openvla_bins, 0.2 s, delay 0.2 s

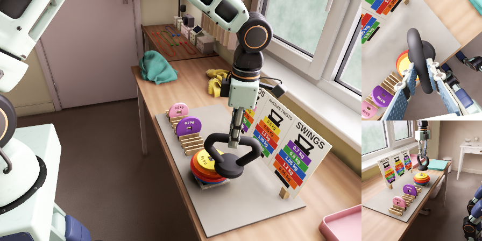R 143 45 683, -2 80 60, -19 58 -79, 24. Base. Camera 1421, 2 -80 -59

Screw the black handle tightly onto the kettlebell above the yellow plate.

122 119 132 127 152 146 19 128 128 128
